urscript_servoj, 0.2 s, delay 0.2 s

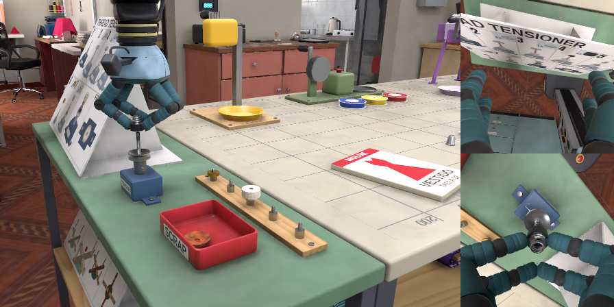R joints 105 10 -106 88 106 -78 -52, 449 23 96, 0 0 -100, -59 81 0, 16, tips 18 -16 109, 19 17 108, -19 6 108, -19 -6 108. L joints 144 42 -130 75 -55 101 -68, 498 313 329, 0 0 -100, 0 -100 0, 112, tips 19 66 131, 19 -66 131, -19 -66 131, -19 66 131. Torso joints 643. Camera 151 -556 272, 60 73 -32, 77 -63 0
servoj([1.8367, 0.1748, -1.8528, 1.5338, 1.8424, -1.3549, -0.9105]) # right
rq_move(218) # right
set_thumb([0.018, -0.016, 0.109]) # right
set_index([0.019, 0.017, 0.108]) # right
set_middle([-0.019, 0.006, 0.108]) # right
set_ring([-0.019, -0.006, 0.108]) # right
servoj([2.5099, 0.7316, -2.2650, 1.3023, -0.9513, 1.7654, -1.1792]) # left
rq_move(0) # left
set_thumb([0.019, 0.066, 0.131]) # left
set_index([0.019, -0.066, 0.131]) # left
set_middle([-0.019, -0.066, 0.131]) # left
set_ring([-0.019, 0.066, 0.131]) # left
set_torso([0.643])

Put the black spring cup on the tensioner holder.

servoj([1.8220, 0.1740, -1.8618, 1.5334, 1.8289, -1.3423, -0.9092]) # right
rq_move(251) # right
set_thumb([0.018, -0.013, 0.108]) # right
set_index([0.019, 0.013, 0.107]) # right
set_middle([-0.019, 0.004, 0.107]) # right
set_ring([-0.019, -0.004, 0.107]) # right
